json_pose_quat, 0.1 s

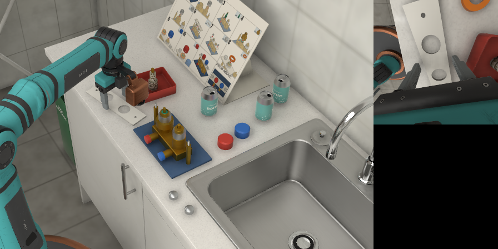R 351 408 24, 0 0 -100, 79 61 0, 72. Camera 318 -1035 1335, 13 70 -71, 99 -17 2
{"arm": {"position": [0.351, 0.408, 0.024], "rotation": [0.000, -0.441, -0.897, 0.000], "gripper": 0.072}}

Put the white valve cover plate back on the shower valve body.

{"arm": {"position": [0.351, 0.407, 0.014]}}
